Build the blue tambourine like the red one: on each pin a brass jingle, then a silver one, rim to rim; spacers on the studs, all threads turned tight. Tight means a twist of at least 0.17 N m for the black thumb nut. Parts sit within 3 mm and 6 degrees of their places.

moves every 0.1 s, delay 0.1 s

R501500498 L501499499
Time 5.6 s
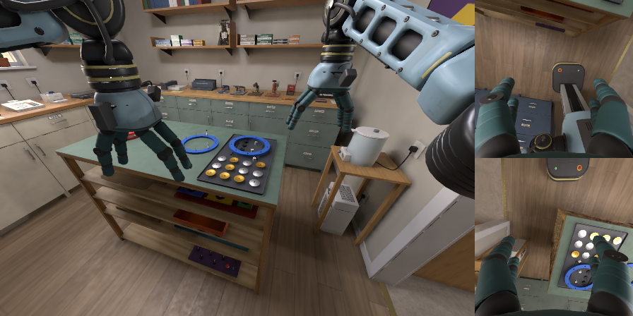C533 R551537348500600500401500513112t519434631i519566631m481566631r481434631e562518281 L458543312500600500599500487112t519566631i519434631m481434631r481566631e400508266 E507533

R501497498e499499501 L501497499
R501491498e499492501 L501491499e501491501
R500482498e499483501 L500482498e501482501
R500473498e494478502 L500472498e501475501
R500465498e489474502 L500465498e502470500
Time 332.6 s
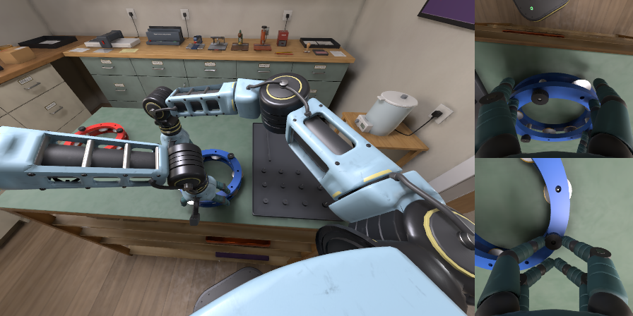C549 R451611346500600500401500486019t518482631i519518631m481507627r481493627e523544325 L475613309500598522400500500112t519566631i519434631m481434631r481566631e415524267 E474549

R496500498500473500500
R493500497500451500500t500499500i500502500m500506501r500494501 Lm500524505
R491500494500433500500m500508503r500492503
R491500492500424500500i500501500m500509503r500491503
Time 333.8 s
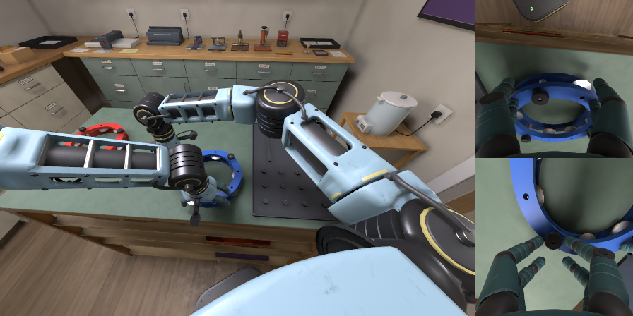C549 R447611340500600500546500411028t518478631i519522631m481522631r481478631e522547325 L475614309500598522400500500112t519566631i519434631m481434631r481566631e415525267 E474549

R511500494500420500500e512503506
R512501496500419499500e512503505
R513501499500419499500e513503505
R513500501500419499500e512501504
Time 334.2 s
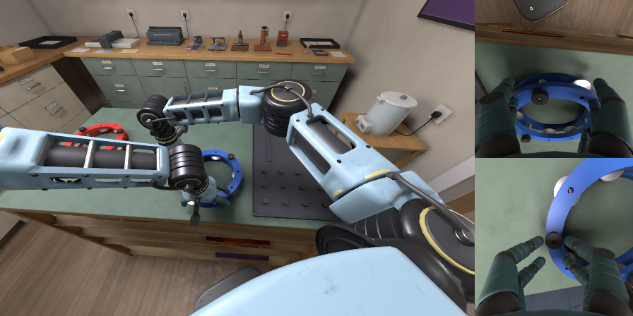C549 R450611337500600501597500478028t518478631i519522631m481522631r481478631e526548326 L475614309500598522400500500112t519566631i519434631m481434631r481566631e415525267 E474549

R512500504499420500500
R511500507499420500500
R509500509499420500500
R507500511500420500500
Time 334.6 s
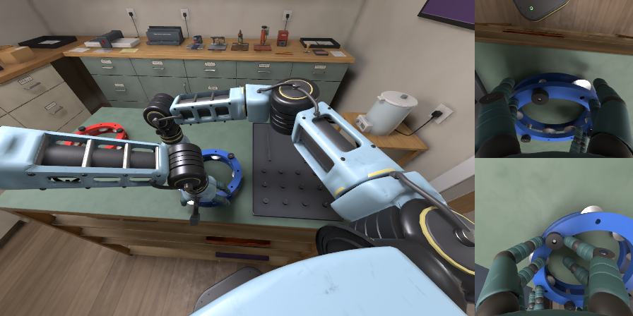C549 R454610338500600500573500568028t518478631i519522631m481522631r481478631e530548328 L475613309500598522400500500112t519566631i519434631m481434631r481566631e415524267 E474549

R505500512500420500500
R502500513500420500500 Lm500522505
R499500513500419500500
R497500512500419499500
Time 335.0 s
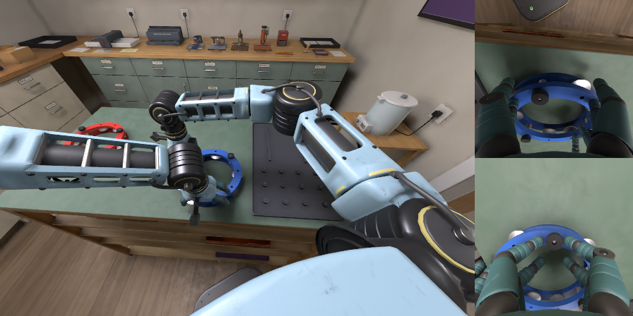C549 R456610342500600500496500600028t518477631i519522631m481522631r481478631e531549328 L475613309500598522400500500112t519566631i519434631m481434631r481566631e415524266 E474549

R494501511500419500500
R493501509500424500500 Lm500522506
R494500506500444500500
R496500504501467500500
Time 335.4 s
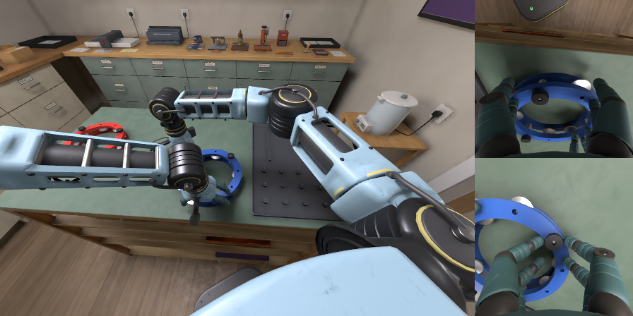C549 R454610345500600500429500570028t518477631i519522631m481522631r481478631e529550328 L475613309500598522400500500112t519566631i519434631m481434631r481566631e415524266 E474549

hold
Lr500477506
hold
hold
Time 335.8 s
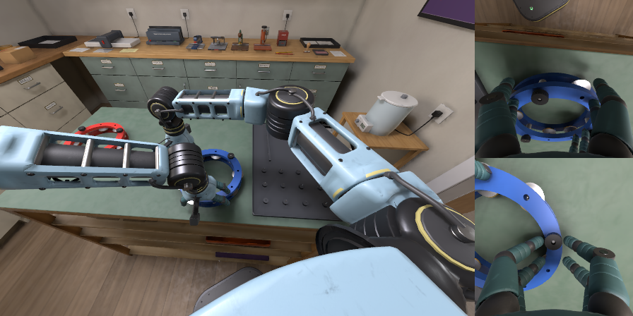C549 R453610346500600501412500547028t518478631i519522631m481522631r481478631e527551327 L475613309500598522400500500112t519566631i519434631m481434631r481566631e415524266 E474549

R501500499t500505500i500495500m500496500r500504500
R501500499500501500500
R501500500500503500500m500496500r500504500
R501500500500508500500t500504500i500501500m500496500r500504500 Lm500521505
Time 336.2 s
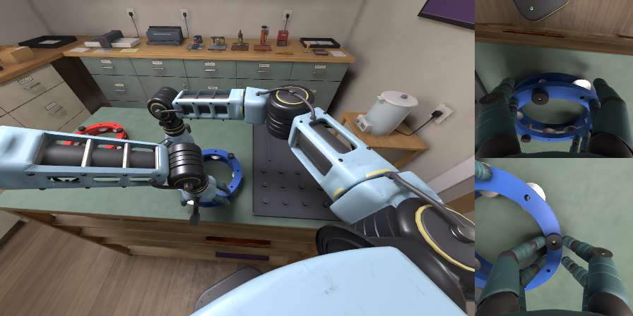C549 R454610346500600501412500548021t518482631i519519631m481519631r481481631e528551327 L475613309500598522400500500112t519566631i519434631m481434631r481566631e415524266 E474549

R504500497500527500500t500502499i500496499m500497499r500503499e504494501
R506500495500549500500t500507498i500488496m500490497r500510497e506495502
R507500492500567500500t500511495i500481492m500484493r500516493e508493502
R506500490500576501500t500512495i500480492m500485493r500515493e509496502
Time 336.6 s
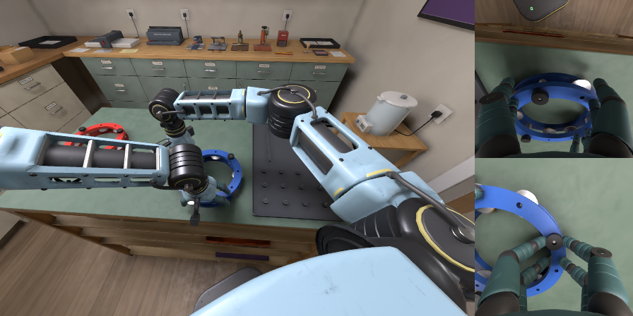C549 R455611345500600501431500572019t518483631i519518631m481513629r481487629e529550327 L475613309500598522400500500112t519566631i519434631m481434631r481566631e415525267 E474549

R504500488500579501500t500513495i500480492m500488495r500512495 Le501506503
R502500487499580501500m500493497r500507497 Lr500477506
R499499488499580500500
R497500488499581500500
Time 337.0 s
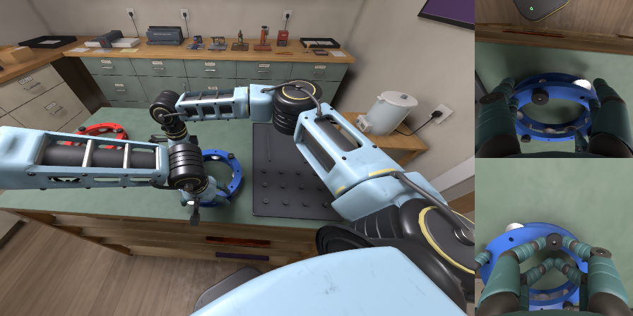C549 R456611341500600500518500598017t518484630i519518631m481506627r481494627e531548328 L475613309500598522400500500112t519566631i519434631m481434631r481566631e415524267 E474549

R494500489500581500500
R492500490500581500500
R491500492500580500500
R489500494500580500500 Lm500520505r500478505
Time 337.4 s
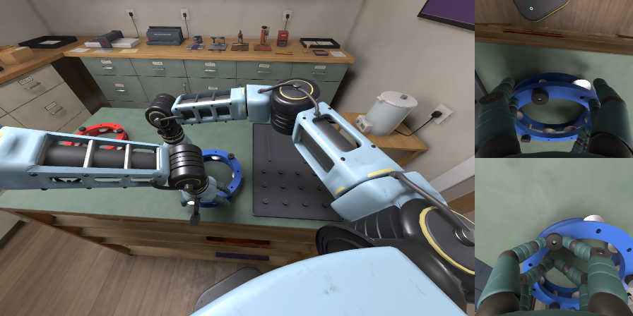C549 R454611338500600500581500559017t518484630i519518631m481506627r481494627e529547328 L475613309500598522400500500112t519566631i519434631m481434631r481566631e415524267 E474549

R489500497500580501500
R488500500500581500500
R489500502500581500500
R489500505500581500500
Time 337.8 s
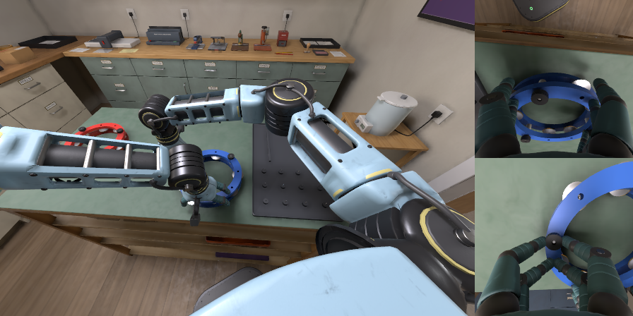C549 R450611337500600500594500466017t518484630i519517631m481506627r481494627e525547326 L475613309500598522400500500112t519566631i519434631m481434631r481566631e415524267 E474549

R491500507500580500500
R492500509501580500500
R495500510501580500500
R497500511501581500500
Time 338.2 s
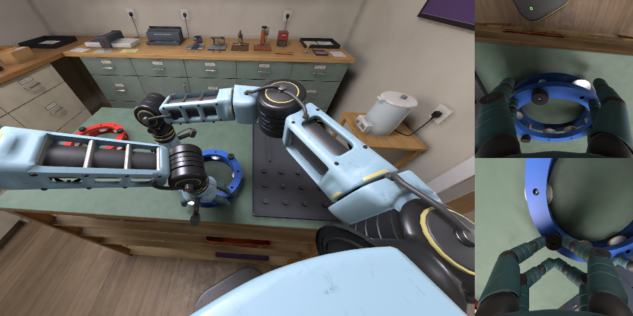C549 R447611340500600500546500411017t518483630i519517631m481506627r481494627e522547325 L475613309500598522400500500112t519566631i519434631m481434631r481566631e415524267 E474549

R500500512500581501500 Lr500479505
R502500512500581501500
R505500511500581501500
R507500510500580500500
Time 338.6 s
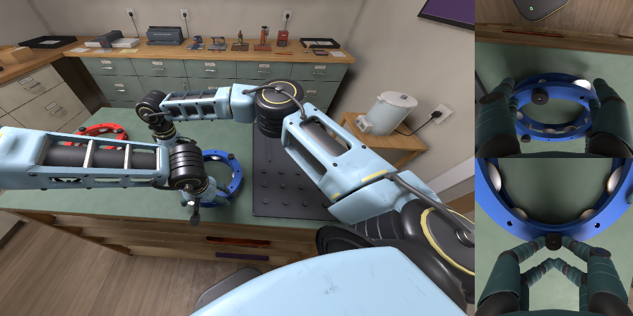C549 R447611343500600500462500407017t518483630i519517631m481506627r481494627e521547324 L475613309500598522400500500112t519566631i519434631m481434631r481566631e415524267 E474549

R509500508500580500500
R510500506500576500500
R508500504500557500500
hold
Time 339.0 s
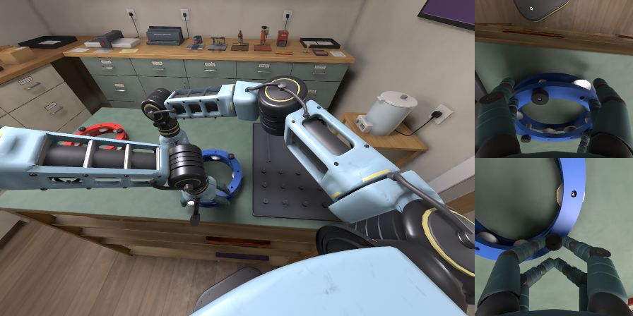C549 R450611346500600500406500466017t518483630i519517631m481506627r481494627e522545325 L475613309500598522400500500112t519566631i519434631m481434631r481566631e415524267 E474549

hold
R501500500500505500500
hold
hold
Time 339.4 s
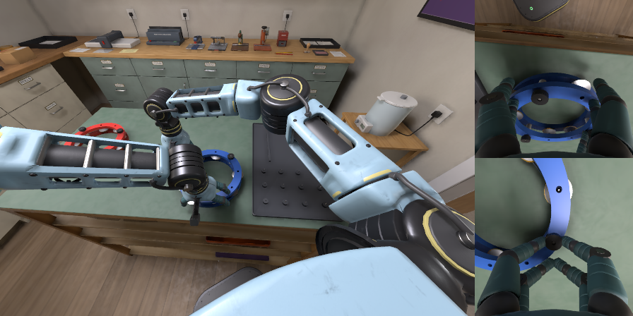C549 R451611346500600500401500486017t518483630i519517631m481506627r481494627e523545325 L475613309500598522400500500112t519566631i519434631m481434631r481566631e415524267 E474549

hold
R500499500500499500500t501510497i500485494m500495498r500505498 Lr500480506
Rt500503499i500495498m500498499r500502499
R500499500500497500500t500499500i500501500m500501500r500499500
R499499500500492500500t500497500i500503500m500503500r500497500
R496499498500473500500t500496500i500504500m500504500r500496500
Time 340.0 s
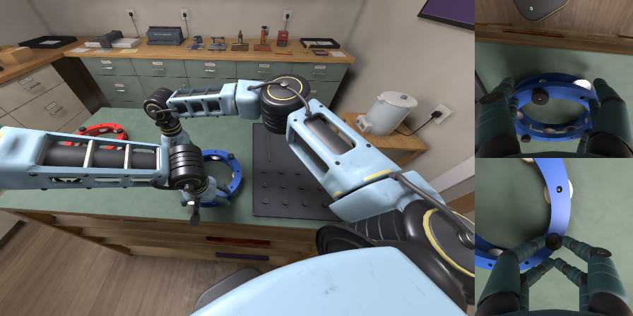C549 R451611346500600500401500484020t518482631i519519631m481507627r481493627e523545325 L475613309500598522400500500112t519566631i519434631m481434631r481566631e415524267 E474549

R492500497500451500500 Lm500519505
R491500494500433500500t500499500i500501500m500506501r500494501 Lr500480505
R491501493500424500500i500501500m500508503r500492503
R493501490500421499500t500499500m500509503r500491503
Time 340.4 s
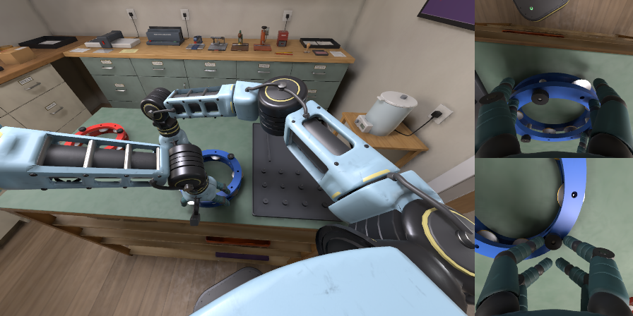C549 R449611346500600500415500447026t518479631i519521631m481511627r481489627e522546325 L475613309500598522400500500112t519566631i519434631m481434631r481566631e415524267 E474549

R494501488500420499500m500508503r500492503
R497500488500420500500
R500500487500420500500m500504501r500496501
R503500488500419500500e505500503
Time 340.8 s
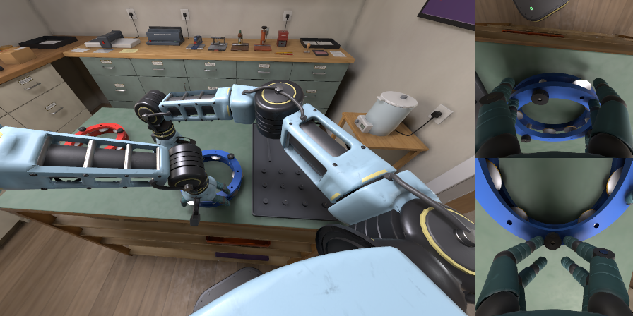C549 R447611342500600500495500400028t518478631i519522631m481520630r481480631e521547324 L475613309500598522400500500112t519566631i519434631m481434631r481566631e415524267 E474549

R505500489500419500500e507498503 Lm500519505r500480504
R507500490500419500500
R510500492500420500500
R511500494500420500500 Lm500519505r500480505
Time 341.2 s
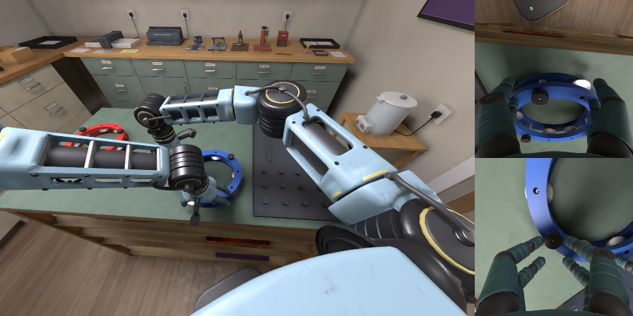C549 R448611339500600500565500424028t518478631i519522631m481522631r481478631e523547325 L475614309500598522400500500112t519566631i519434631m481434631r481566631e415525267 E474549

R513500496500420499500
R513501499500420499500
R513500502500419499500
R512500505500419500500
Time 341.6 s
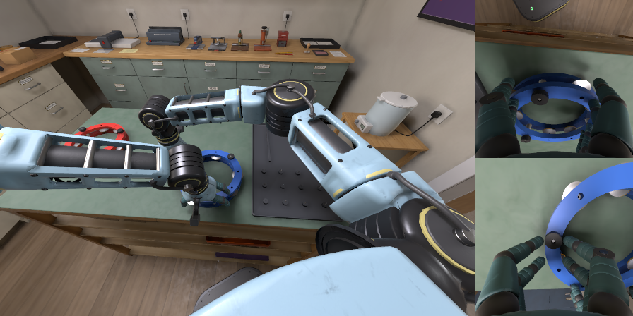C549 R452611337500600501599500511028t518478631i519522631m481522631r481478631e528548327 L475614309500598522400500500112t519566631i519434631m481434631r481566631e415524267 E474549

R511500507500419500500
R509500509500420500500 Lr500481506
R507500510500420499500
R504500512500420499500
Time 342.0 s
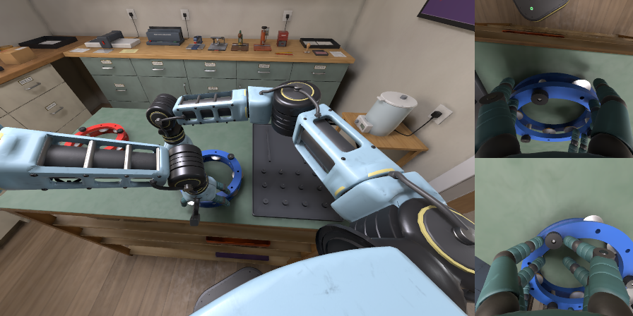C549 R455611339500600501565500576028t518478631i519522631m481522631r481478631e530549328 L475614309500598522400500500112t519566631i519434631m481434631r481566631e415524267 E474549

R502501513500420499500
R499501513500419500500 Lm500518505
R496500512500419500500
R493500511500419500500
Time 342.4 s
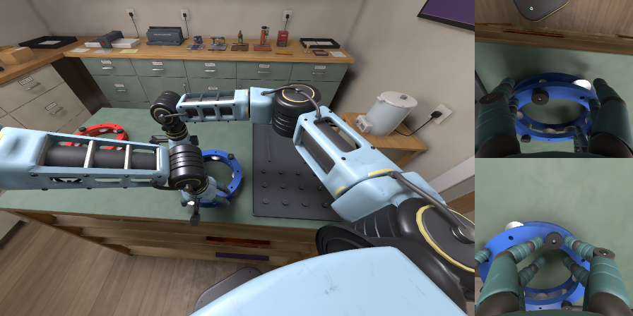C549 R456611342500600500484500599028t518478631i519522631m481522631r481478631e531550328 L475614309500598522400500500112t519566631i519434631m481434631r481566631e415524267 E474549

R492500509500423500500
R494500506500444500500
R496500503500467500500
hold
